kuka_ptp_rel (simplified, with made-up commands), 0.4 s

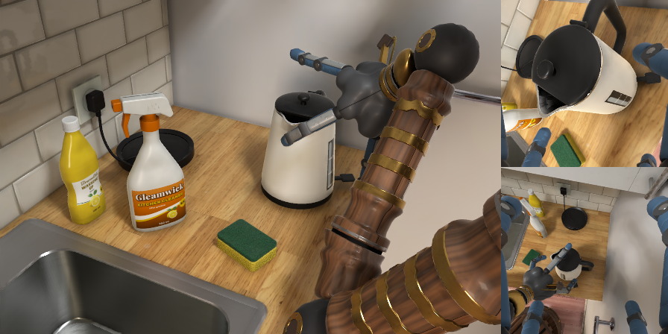R joints -74 102 51 119 -70 -113 53, 620 18 1507, 55 48 -68, 19 -87 -45, 195, tips 0 -110 179, 109 0 179, 0 109 179, -109 0 179. L joints 43 29 -75 141 -4 -115 136, 613 135 1095, 71 10 -70, 16 -99 3, 160, tips 0 90 179, 141 0 162, 0 -90 179, -144 0 160. Torso joints 408. Camera 9 638 1504, 72 -41 -55, -48 -88 3

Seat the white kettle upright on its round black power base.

R: PTP_REL {A1 -0.02, A2 -0.05, A3 0.07, A4 -0.08, A5 0.07, A6 0.08, A7 0.09}
L: PTP_REL {A1 -16.63, A2 -9.75, A3 17.36, A4 -2.06, A5 -14.21, A6 -0.37, A7 -8.97}
L: GRIP(160.4)
L: SET_index({index_x -1.3, index_y 0.0, index_z 1.1})
